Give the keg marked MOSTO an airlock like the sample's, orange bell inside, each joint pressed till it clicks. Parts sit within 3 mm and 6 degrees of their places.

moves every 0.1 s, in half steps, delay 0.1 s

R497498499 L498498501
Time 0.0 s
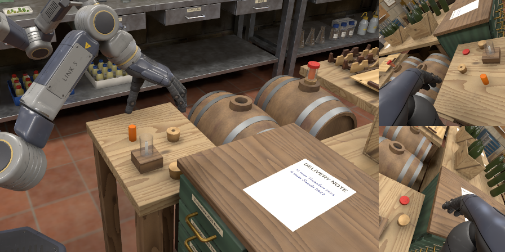C532 R488614446500600500596500529096t515488623i521606624m504606625r487607622l472604602e429611386 L446625545506599486406510533096t515512623i521394624m504394625r487393622l472396602e372633586

R498494501 L498494501
R498480501e501482502 L497480499e502482499
R498462501e501464502 L497464499e500464500
R496452500e503454501 L497452499e503454501
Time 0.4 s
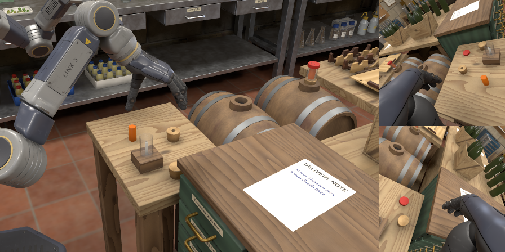C532 R488610446500600500596500529096t515488623i521606624m504606625r487607622l472604602e430606387 L446620545506599486406510533096t515512623i521394624m504394625r487393622l472396602e372629586

R496450500e503454503 L496450500e505454502
R498454501e503458503 L498456501e503458501
R498464501e501464502 L498466501e499464498
R498480501e496476500 L498478501e494476496
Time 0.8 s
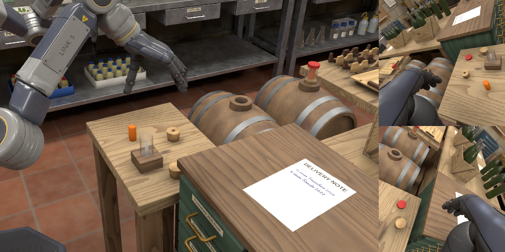C532 R488600446499600500596500529096t515488623i521606624m504606625r487607622l472604602e430597387 L446611545506599486406510533096t515512623i521394624m504394625r487393622l472396602e372619586

L498492501
hold
hold
hold
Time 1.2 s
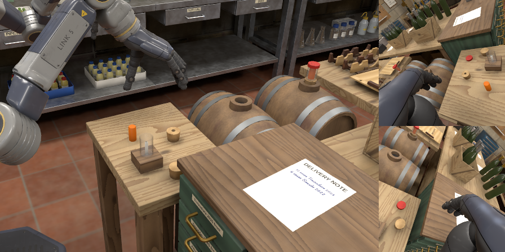C532 R488599446500600500596500529096t515488623i521606624m504606625r487607622l472604602e429596386 L446610545506599486406510533096t515512623i521394624m504394625r487393622l472396602e372618586

hold
B502499497
B506496486
B512491472
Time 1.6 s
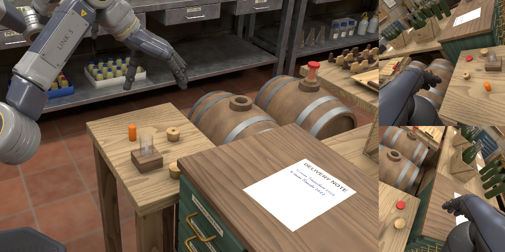C532 R488599444500600500596500527096t515488623i521606624m504606625r487607622l472604602e429596385 L448610544506599486407511534096t515512623i521394624m504394625r487393622l472396602e375618585

B518487459
B523483447
B526480438
B529478433
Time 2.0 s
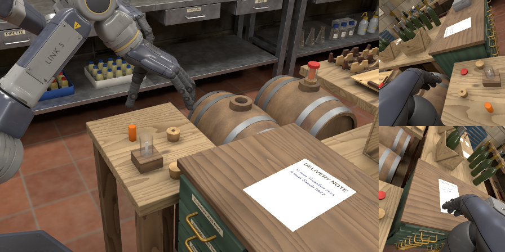C532 R494599416499600500599501512096t515488623i521606624m504606625r487607622l472604602e425596367 L469610521504599485413510548096t515512623i521394624m504394625r487393622l472396602e403618573

B530478431
B529478431
B527479434
B524481441
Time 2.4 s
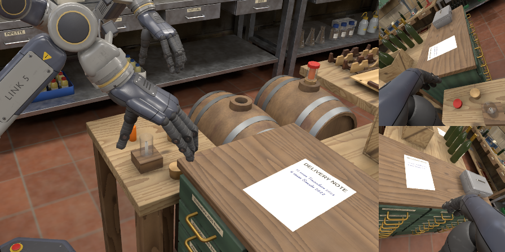C532 R492599378500600500600501491096t515488623i521606624m504606625r487607622l472604602e415596345 L491610486500599485425510566096t515512623i521394624m504394625r487393622l472396602e437618551

B520484451
B516489464
B510493477
hold
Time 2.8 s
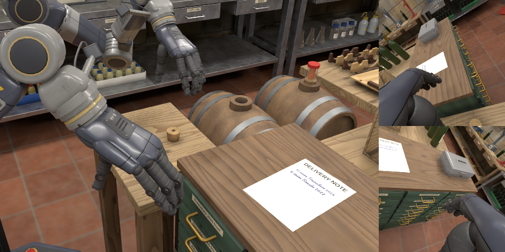C532 R488600356500600501598501479096t515488623i521606624m504606625r487607622l472604602e407596334 L499610463499599486434510574096t515512623i521394624m504394625r487393622l472396602e454618536

hold
hold
hold
hold
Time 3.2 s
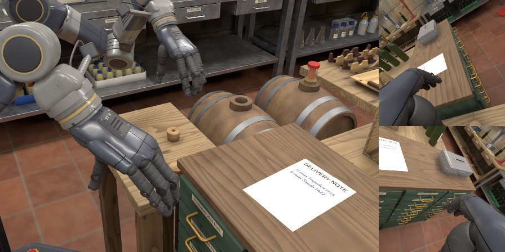C532 R487599358500600500598500479096t515488623i521606624m504606625r487607622l472604602e407596334 L499610465499599485434511574096t515512623i521394624m504394625r487393622l472396602e454618536

hold
hold
hold
hold
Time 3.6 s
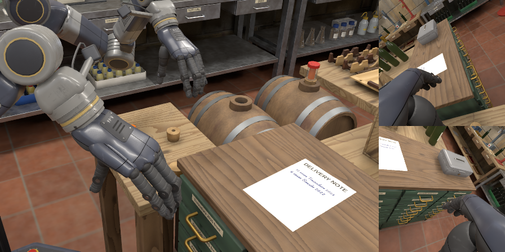C532 R488599357500600500598500479096t515488623i521606624m504606625r487607622l472604602e407596333 L499610464499599485434510574096t515512623i521394624m504394625r487393622l472396602e454618536

hold
Li501500500r500508501l500501501
Li502500500m501500500r500538496l502520507
Lm502500500r502563471l505552499
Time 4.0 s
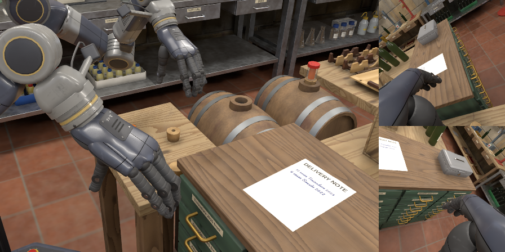C532 R488599357500600500598500479096t515488623i521606624m504606625r487607622l472604602e407596333 L499610464499599485434510574096t515512623i522395624m504394625r487405623l472400604e454618536

Li502500500r502555450l507563472
Lr502529450l505544452
Lr501507474l502515459
Lr501501494l500500480
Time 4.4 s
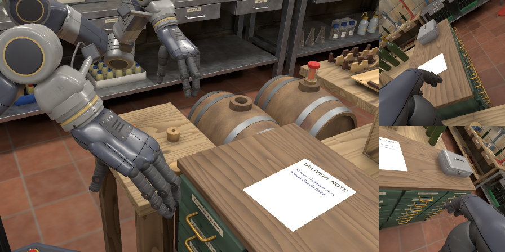C532 R487599357500600500598500479096t515488623i521606624m504606625r487607622l472604602e407596333 L499610464499599485434510574096t515512623i524395624m506394625r489460570l478462565e454618536

Lr501500498
L497502503500496500500t500492501i500511501m500508500r500499496l501500498
L498508510498488501500t500488501i500515501m500512500
L496514517496480500500t500488501i500514500m500512500
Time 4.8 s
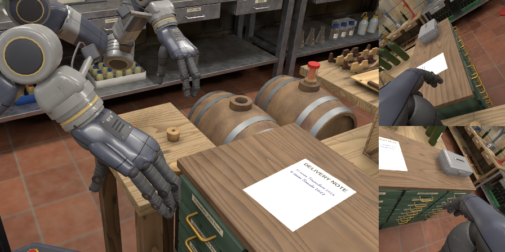C532 R488599357500600500598500479096t515488623i521606624m504606625r487607622l472604602e407596333 L499611465499599485431510571088t515506624i524404626m506400625r490460567l479461560e453619536

L497518523496472500500t500493500i500504500m500511500
L496522528496466502500t500494500i500502500m500505500
L494524528496464502500t500498500i500501500m501500500
L496524528496464500500t500488501i500508500m500504500r500500498l500500499
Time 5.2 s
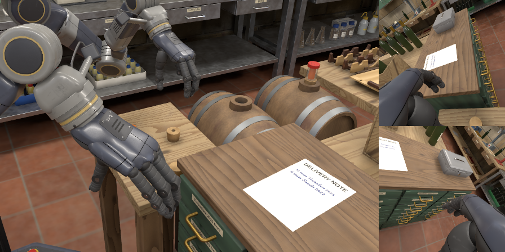C532 R487599357500600500598500479096t515488623i521606624m504606625r487607622l472604602e407596333 L499616470503598481415512552072t515497624i524410625m506409625r490460566l479461560e445626536

L496524528494466500500t500498500i500501500m500501500r500500499l500500499
L496524528494466502500t500487500i500505500m500507499r500500498l500500499
L496524528496464502500t500504500i500497500m501500500r500500501l500500501
L495526526496464502500t500504500m500499500e466524492
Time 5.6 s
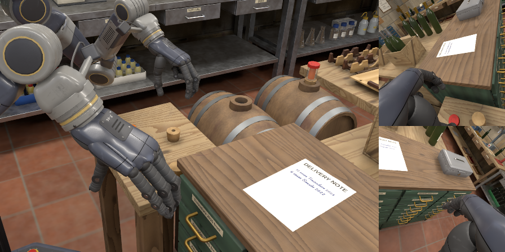C532 R488599357500600500598500479096t515488623i521606624m504606625r487607622l472604602e407596334 L499621476507597478404513526059t515488625i524415625m506414625r490460565l479461559e437633534

L494524526496466500500
L494524528496466500500
L496524528496464502500
L495524526496464502500
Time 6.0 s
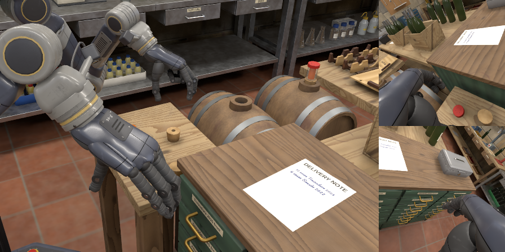C532 R487599357500600500598500479096t515488623i521606624m504606625r487607622l472604602e407596334 L498627482513597478401513498069t515495625i524412625m506411625r490460566l478461560e429639531

L495524526494466502500
L496524528494466502500
L496526528496464500500
L496526528496464500500e473514483
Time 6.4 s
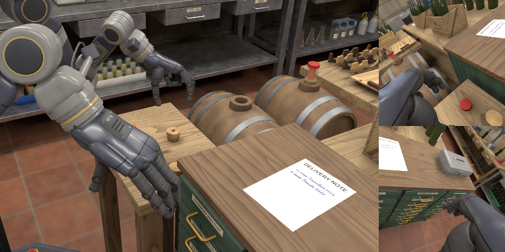C532 R488599357500600500598500479096t515488623i521606624m504606625r487607622l472604602e407596334 L498633488518596478405511471069t515495625i524412625m506411625r490460566l478461560e421644525

L495524526496464502500e479510485
L495524526496464502500e481510480
L495524526496466502500e481510480
L495524526494466502500e484508483
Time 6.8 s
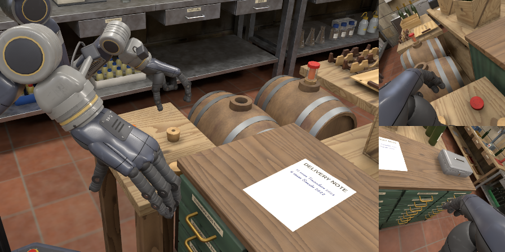C532 R488599357500600500598500479096t515488623i521606624m504606625r487607622l472604602e407596334 L498638494523595480416509446069t515495625i524412625m506411625r490460566l478461560e416646521

L495524526494466500500e487506484
L496526528496464500500
L496526528496464502500
L496528528496464502500
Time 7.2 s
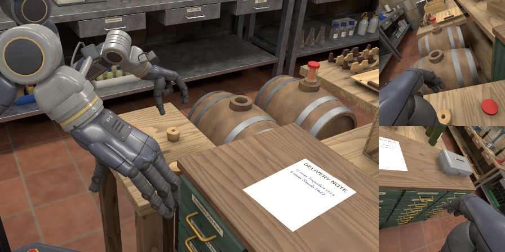C532 R487599357500600500598500479096t515488623i521606624m504606625r487607622l472604602e407596334 L497644499528595483434506425069t515495625i524412625m506411625r490460566l478461560e413648518

L495530526494464502500
L495534526494466500500
L498538527496466500500
L497546525496468502500
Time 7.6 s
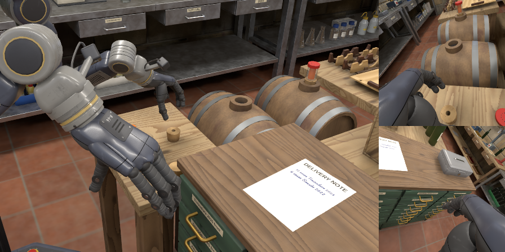C532 R487599357500600500598500479096t515488623i521606624m504606625r487607622l472604602e407596334 L497652505531594487457502410069t515495625i524412625m506411625r490460566l478461560e410648515

L497558519496474502500
L496548512498482501500
L497522508
hold
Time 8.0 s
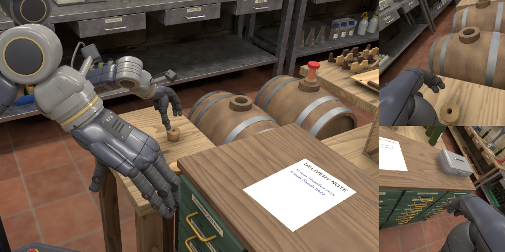C532 R488599357500600500598500479096t515488623i521606624m504606625r487607622l472604602e407596334 L497661508532594490470500405069t515495625i524412625m506411625r490460566l478461560e407649512

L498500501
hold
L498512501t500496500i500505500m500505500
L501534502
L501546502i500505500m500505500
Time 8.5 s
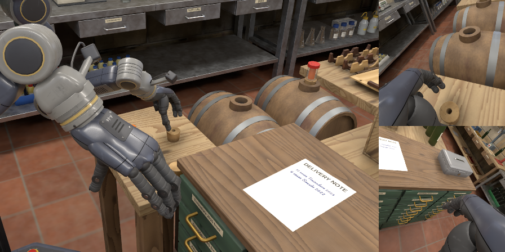C532 R488599357500600500598500479096t515488623i521606624m504606625r487607622l472604602e407596334 L497663508532594490470500405065t515494625i524414625m506413625r490460566l478461560e404649510

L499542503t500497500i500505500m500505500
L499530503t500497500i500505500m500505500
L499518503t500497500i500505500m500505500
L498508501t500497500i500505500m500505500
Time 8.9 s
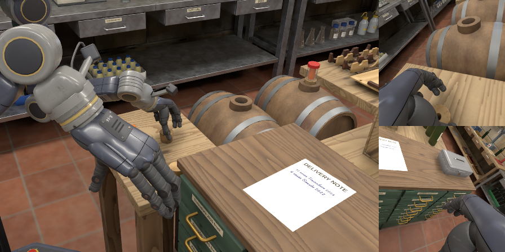C532 R487599357500600500598500479096t515488623i521606624m504606625r487607622l472604602e407596334 L497672508532594490470500405055t515490625i524420625m506419625r490460566l478461560e400650507

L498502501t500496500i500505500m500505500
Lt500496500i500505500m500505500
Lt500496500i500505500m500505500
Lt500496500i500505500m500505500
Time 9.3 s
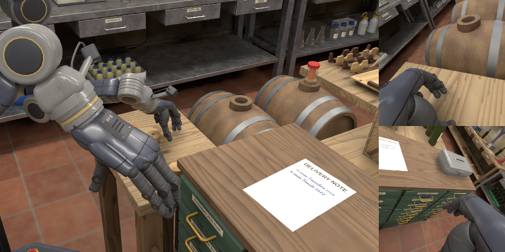C532 R487599357500600500598500479096t515488623i521606624m504606625r487607622l472604602e407596334 L497672508532594490470500405045t515486625i524426625m506425625r490460566l478461560e400650507

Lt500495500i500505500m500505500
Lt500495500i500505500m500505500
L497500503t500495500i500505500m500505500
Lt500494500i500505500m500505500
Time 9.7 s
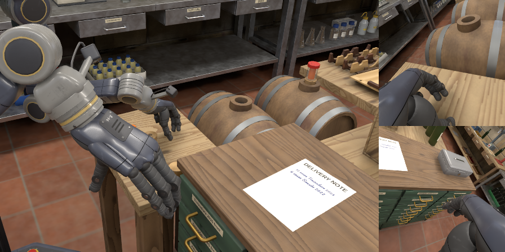C532 R487599357500600500598500479096t515488623i521606624m504606625r487607622l472604602e407596334 L497672508532594490470500405034t515480625i524432625m506431625r490460566l478461560e400650507

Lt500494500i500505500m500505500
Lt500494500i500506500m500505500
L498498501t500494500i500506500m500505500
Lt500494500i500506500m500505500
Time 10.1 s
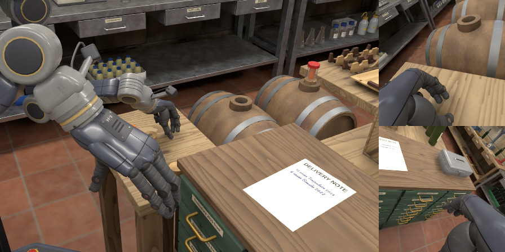C532 R487599357500600500598500479096t515488623i521606624m504606625r487607622l472604602e407596334 L497672509532594490470500405021t515474625i524438626m506437625r490460566l478461560e400650507

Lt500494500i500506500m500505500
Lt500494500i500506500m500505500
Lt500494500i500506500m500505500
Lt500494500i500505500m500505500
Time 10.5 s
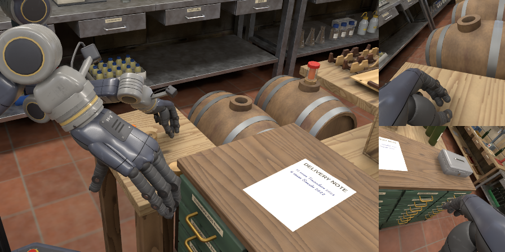C532 R487599357500600500598500479096t515488623i521606624m504606625r487607622l472604602e407596334 L497672508532594490470500405007t515467625i524445626m506443625r490460566l478461560e400650507

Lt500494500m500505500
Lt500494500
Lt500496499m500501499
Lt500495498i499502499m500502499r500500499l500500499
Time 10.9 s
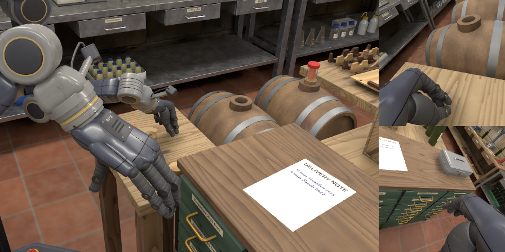C532 R487599357500600500598500479096t515488623i521606624m504606625r487607622l472604602e407596334 L497672508532594490470500405000t516460625i524449626m506449625r490460566l478461560e400650507

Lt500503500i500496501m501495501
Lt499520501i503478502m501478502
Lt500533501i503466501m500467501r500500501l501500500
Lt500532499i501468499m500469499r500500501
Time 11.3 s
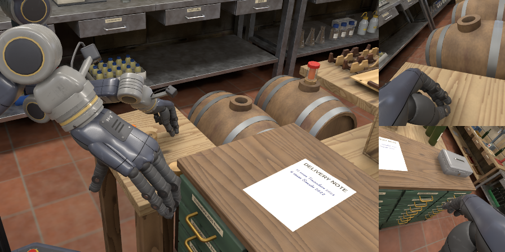C532 R487599357500600500598500479096t515488623i521606624m504606625r487607622l472604602e407596334 L497672508532594490470500405016t515469625i525438628m507437627r490460565l478461559e400650507

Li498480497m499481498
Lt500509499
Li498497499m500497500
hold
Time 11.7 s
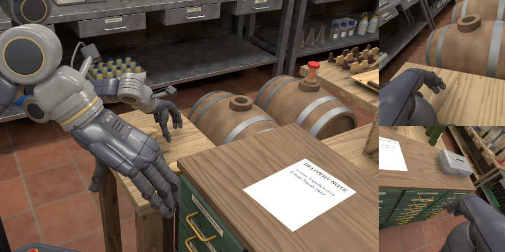C532 R487599357500600500598500479096t515488623i521606624m504606625r487607622l472604602e407596334 L497672508532594490470500405068t515495624i524412625m506412625r490460566l479461559e400650507

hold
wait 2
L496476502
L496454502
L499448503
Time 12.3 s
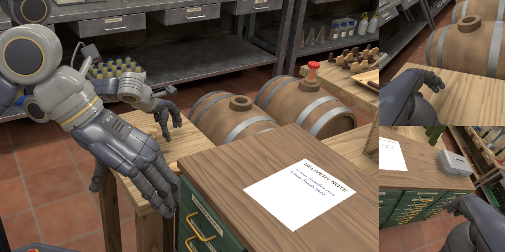C532 R487599357500600500598500479096t515488623i521606624m504606625r487607622l472604602e407596334 L497669508532594490470500405069t515495625i524411625m506411625r490460566l479461559e402650509

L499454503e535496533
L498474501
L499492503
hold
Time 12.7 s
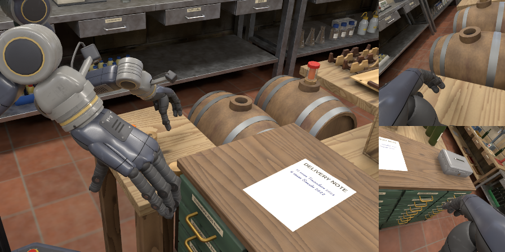C532 R488599357500600500598500479096t515488623i521606624m504606625r487607622l472604602e407596334 L497661509532594490470500405069t515495625i524411625m506411625r490460566l479461559e407649513

hold
L475500493500506500500
L453500485500512500500
L442498481500516500500
